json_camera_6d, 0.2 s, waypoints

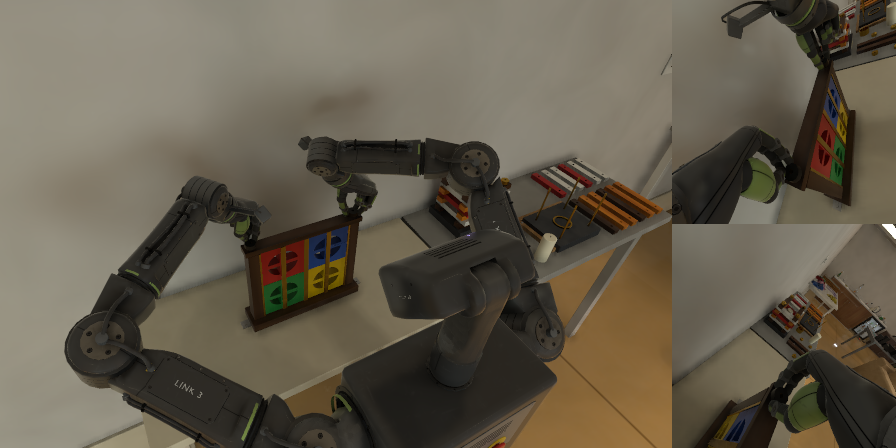R 41 -34 1102, -6 75 66, 83 -33 45, 16, tips 19 30 124, 24 61 125, 6 60 125, -10 43 56, -22 42 51. L -196 36 999, -5 75 67, -29 63 -72, 0, tips 6 -50 117, 24 -61 126, 5 -57 125, -10 -43 56, -22 -42 51. Base. Camera 1736, 5 -75 -66
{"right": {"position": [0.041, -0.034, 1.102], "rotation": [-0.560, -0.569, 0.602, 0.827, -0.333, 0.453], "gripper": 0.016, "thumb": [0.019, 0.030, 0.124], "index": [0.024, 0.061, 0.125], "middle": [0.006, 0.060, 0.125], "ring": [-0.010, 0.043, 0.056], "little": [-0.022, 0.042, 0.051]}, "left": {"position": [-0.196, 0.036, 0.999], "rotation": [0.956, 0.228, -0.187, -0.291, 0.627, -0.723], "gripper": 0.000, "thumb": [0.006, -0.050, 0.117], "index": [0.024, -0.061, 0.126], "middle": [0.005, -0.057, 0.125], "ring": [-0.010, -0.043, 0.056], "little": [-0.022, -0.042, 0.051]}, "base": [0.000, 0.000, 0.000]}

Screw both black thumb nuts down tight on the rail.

{"right": {"position": [0.043, -0.034, 1.102], "rotation": [-0.550, -0.572, 0.609, 0.833, -0.327, 0.446], "gripper": 0.000, "thumb": [0.026, 0.060, 0.111], "index": [0.021, 0.045, 0.118], "middle": [0.005, 0.046, 0.118], "ring": [-0.010, 0.043, 0.056], "little": [-0.021, 0.041, 0.051]}, "left": {"position": [-0.195, 0.040, 0.996], "rotation": [0.956, 0.224, -0.191, -0.291, 0.620, -0.729], "gripper": 0.008, "thumb": [0.011, -0.030, 0.123], "index": [0.024, -0.068, 0.125], "middle": [0.006, -0.068, 0.125], "ring": [-0.010, -0.042, 0.060], "little": [-0.021, -0.041, 0.054]}, "base": [0.000, 0.000, -0.001]}
